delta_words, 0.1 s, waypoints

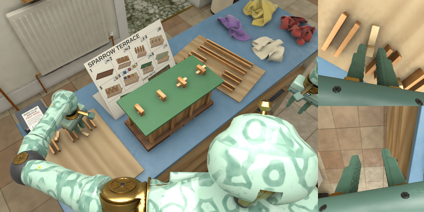R 489 741 486, -1 100 1, -75 -1 66, 34. L -345 951 513, 0 100 -1, -43 0 -90, 17. Base. Camera 1005, 0 83 55, 100 0 0

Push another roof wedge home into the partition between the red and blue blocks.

R away 1 tipaway 0 L right 1 down 23 tipaway 0 B500500500
